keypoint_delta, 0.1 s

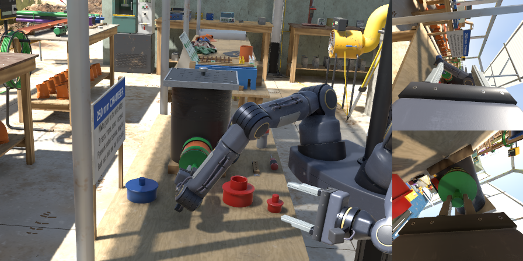R 20 644 1558, 6 0 100, -94 -34 6, 26. L 235 465 961, -78 0 63, 11 -99 14, 69. Base. Camera 1420, 1 30 95, 100 -4 0

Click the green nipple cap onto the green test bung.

R500501511477490502526508499 L500500500 B500500500
